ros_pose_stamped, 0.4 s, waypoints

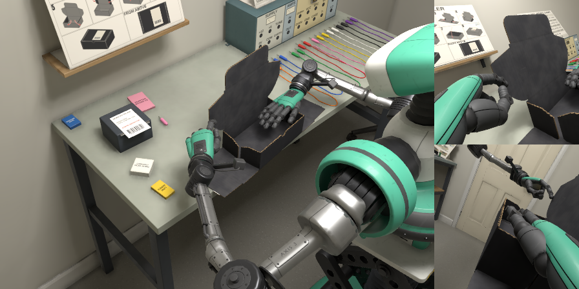R 465 -88 857, -26 46 -85, -2 88 48, 30, tips 56 103 75, 27 143 97, 5 154 102, -17 145 98, -40 123 85. L 507 182 946, 31 -62 -72, -71 35 -61, 0, tips 33 -78 94, 29 -109 121, 5 -40 64, -10 -37 58, -21 -37 55. Base. Camera -211 848 1862, 53 -50 -68, -69 -73 0
right_pose: {position: {x: 0.4654, y: -0.0880, z: 0.8570}, orientation: {x: 0.043, y: -0.961, z: -0.243, w: 0.123}}
right_gripper: {position: 0.0299}
right_thumb: {thumb_x: 0.0557, thumb_y: 0.1035, thumb_z: 0.0746}
right_index: {index_x: 0.0269, index_y: 0.1431, index_z: 0.0970}
right_middle: {middle_x: 0.0046, middle_y: 0.1537, middle_z: 0.1022}
right_ring: {ring_x: -0.0175, ring_y: 0.1446, ring_z: 0.0976}
right_little: {little_x: -0.0398, little_y: 0.1228, little_z: 0.0846}
left_pose: {position: {x: 0.5069, y: 0.1820, z: 0.9458}, orientation: {x: 0.430, y: -0.821, z: 0.376, w: 0.005}}
left_gripper: {position: 0.0000}
left_thumb: {thumb_x: 0.0327, thumb_y: -0.0778, thumb_z: 0.0943}
left_index: {index_x: 0.0291, index_y: -0.1087, index_z: 0.1214}
left_middle: {middle_x: 0.0054, middle_y: -0.0400, middle_z: 0.0641}
left_ring: {ring_x: -0.0097, ring_y: -0.0375, ring_z: 0.0583}
left_little: {little_x: -0.0215, little_y: -0.0375, little_z: 0.0545}
base: {forward: 0.0000, left: 0.0000, turn_left: 0.000}

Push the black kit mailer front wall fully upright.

right_pose: {position: {x: 0.4624, y: -0.0872, z: 0.8462}, orientation: {x: 0.041, y: -0.958, z: -0.249, w: 0.135}}
right_gripper: {position: 0.0297}
right_thumb: {thumb_x: 0.0562, thumb_y: 0.1038, thumb_z: 0.0749}
right_index: {index_x: 0.0269, index_y: 0.1430, index_z: 0.0971}
right_little: {little_x: -0.0398, little_y: 0.1231, little_z: 0.0843}
left_pose: {position: {x: 0.4511, y: 0.1761, z: 0.9298}, orientation: {x: 0.444, y: -0.801, z: 0.400, w: 0.026}}
left_thumb: {thumb_x: 0.0329, thumb_y: -0.0782, thumb_z: 0.0947}
left_index: {index_x: 0.0276, index_y: -0.1094, index_z: 0.1214}
left_middle: {middle_x: 0.0054, middle_y: -0.0399, middle_z: 0.0638}
left_ring: {ring_x: -0.0098, ring_y: -0.0378, ring_z: 0.0589}
left_little: {little_x: -0.0219, little_y: -0.0373, little_z: 0.0552}
